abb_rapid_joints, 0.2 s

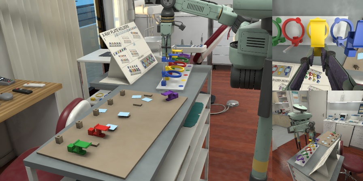R joints 68 108 -68 101 112 -105 12, 673 -109 155, 4 1 -100, -46 89 -1, 17. Torso joints 617. Base. Camera -137 894 468, 67 -64 -37, -71 -70 -7
MoveAbsJ [68.5,108.3,-67.9,100.7,112.0,-104.7,11.9], vmax, fine, tool0;
g_MoveTo 17.2;
Set_torso [616.9];
Set_base [0.0,0.0,0.0];

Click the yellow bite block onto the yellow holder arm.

MoveAbsJ [68.4,108.4,-67.7,100.4,112.1,-105.1,11.8], vmax, fine, tool0;
g_MoveTo 9.5;
Set_torso [616.0];
Set_base [-0.1,-0.2,0.0];
